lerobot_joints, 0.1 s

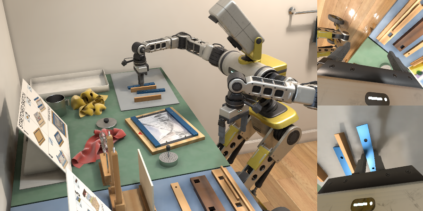R joints 113 87 -109 96 -88 94 19, 372 -490 20, 0 0 -100, -17 -99 0, 23. L joints 140 66 -121 103 -68 100 -43, 391 345 149, 0 -1 -100, 97 22 0, 110. Torso joints 227. Base. Camera 1193 1332 933, -40 -79 -47, -88 47 -3
{"right_j1.pos": 113.3, "right_j2.pos": 86.6, "right_j3.pos": -109.3, "right_j4.pos": 96.2, "right_j5.pos": -88.1, "right_j6.pos": 94.0, "right_j7.pos": 19.2, "right_grip.pos": 21, "left_j1.pos": 139.9, "left_j2.pos": 66.2, "left_j3.pos": -121.3, "left_j4.pos": 103.2, "left_j5.pos": -68.4, "left_j6.pos": 100.3, "left_j7.pos": -43.4, "left_grip.pos": 100, "t1.pos": 226.7, "forward.pos": 0.0, "left.pos": 0.0, "turn_left.pos": 0.0}

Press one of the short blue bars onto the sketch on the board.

{"right_j1.pos": 113.8, "right_j2.pos": 86.5, "right_j3.pos": -108.6, "right_j4.pos": 96.1, "right_j5.pos": -87.9, "right_j6.pos": 95.1, "right_j7.pos": 19.2, "right_grip.pos": 0, "left_j1.pos": 139.9, "left_j2.pos": 66.2, "left_j3.pos": -121.3, "left_j4.pos": 103.3, "left_j5.pos": -68.4, "left_j6.pos": 100.2, "left_j7.pos": -43.4, "left_grip.pos": 100, "t1.pos": 226.7, "forward.pos": 0.0, "left.pos": -0.1, "turn_left.pos": 0.0}
